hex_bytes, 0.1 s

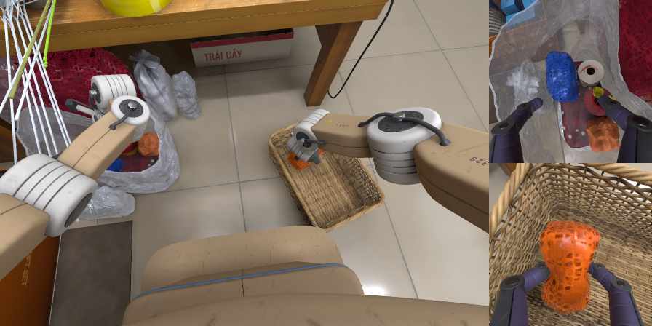R 214 760 327, 27 91 30, 70 3 -72, 35, tips 0 -29 146, 0 23 147. L -395 605 296, -54 84 -7, 6 13 99, 83, tips 0 50 146, 0 -50 147. Camera 845, 0 93 36, 100 0 0

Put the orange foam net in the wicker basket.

800800800800800800D798008008008008008008167E58517FF80D7EC56C800800800800800800
